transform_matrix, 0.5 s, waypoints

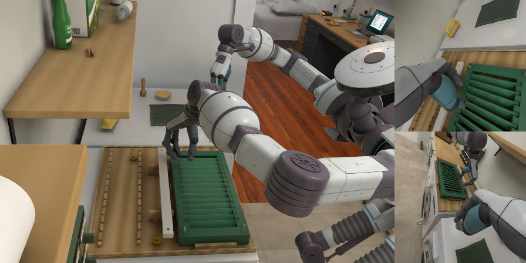R 553 -400 191, 0 -1 -100, 57 82 -1, 0, tips 22 51 153, 34 64 155, 9 63 154. L 727 -69 111, -10 21 -97, -72 67 21, 36, tips 21 -30 153, 30 -86 155, 5 -86 154. Base. Camera 873 1059 825, -14 -87 -48, -99 12 7
right matrix: -0.822 0.570 -0.004 0.553 0.570 0.822 -0.010 -0.400 -0.002 -0.010 -1.000 0.191; gripper: 0.000; thumb: 0.022 0.051 0.153; index: 0.034 0.064 0.155; middle: 0.009 0.063 0.154
left matrix: -0.692 -0.716 -0.095 0.727 -0.717 0.666 0.208 -0.069 -0.085 0.212 -0.974 0.111; gripper: 0.036; thumb: 0.021 -0.030 0.153; index: 0.030 -0.086 0.155; middle: 0.005 -0.086 0.154
base: 0.000 0.000 0.000

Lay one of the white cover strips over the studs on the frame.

right matrix: -0.822 0.570 -0.005 0.554 0.570 0.822 -0.011 -0.400 -0.002 -0.011 -1.000 0.191; thumb: 0.022 0.052 0.152; index: 0.033 0.062 0.154
left matrix: -0.184 -0.981 -0.066 0.780 -0.982 0.180 0.052 0.013 -0.039 0.074 -0.996 0.114; thumb: 0.022 -0.030 0.153
